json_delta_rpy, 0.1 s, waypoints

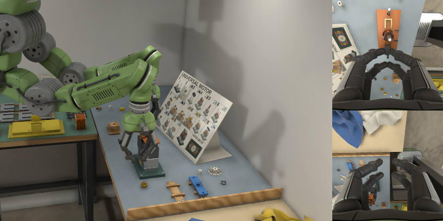R 391 -376 1075, 0 0 -100, -100 0 0, 20, tips 18 -18 147, 18 18 146, -18 18 147, -18 -18 147. L 526 10 999, 0 0 -100, -100 0 0, 7, tips 18 10 146, 18 -13 146, -18 -6 145, -18 5 146. Base. Camera 123 -1384 1703, 30 86 -42, 95 -30 7

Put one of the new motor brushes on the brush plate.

{"right": {"position": {"x": 0.0, "y": 0.2, "z": 0.0}, "rotation": {"roll": 0.1, "pitch": -0.1, "yaw": -0.7}, "thumb": {"thumb_x": 0.0, "thumb_y": -0.2, "thumb_z": 0.1}, "index": {"index_x": 0.0, "index_y": 0.1, "index_z": 0.3}, "middle": {"middle_x": 0.0, "middle_y": 0.4, "middle_z": 0.1}, "ring": {"ring_x": 0.0, "ring_y": -0.4, "ring_z": 0.1}}, "left": {"position": {"x": -0.6, "y": 0.5, "z": -18.3}, "rotation": {"roll": 0.0, "pitch": -0.1, "yaw": 0.0}, "grip": 0.00, "thumb": {"thumb_x": 0.0, "thumb_y": -10.8, "thumb_z": -4.8}, "index": {"index_x": 0.0, "index_y": 16.5, "index_z": -6.9}, "middle": {"middle_x": 0.0, "middle_y": 14.4, "middle_z": -6.5}, "ring": {"ring_x": 0.0, "ring_y": -14.2, "ring_z": -7.3}}, "base": {"forward": 0.4, "left": 0.1, "turn_left": 0.0}}
